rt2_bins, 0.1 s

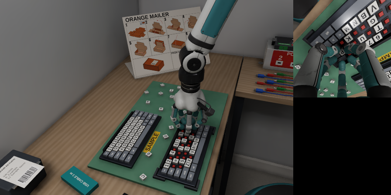R 504 249 47, 0 -1 -100, 100 8 0, 27, tips 0 -21 146, 20 -7 146, 12 17 146, -13 17 146, -19 -6 146. Camera 269 909 625, 43 -71 -55, -87 -49 -4

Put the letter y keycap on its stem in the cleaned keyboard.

0 137 118 131 129 128 140 212 128 128 128 128 128 128 128 128 128 128 128 128 127 128 129
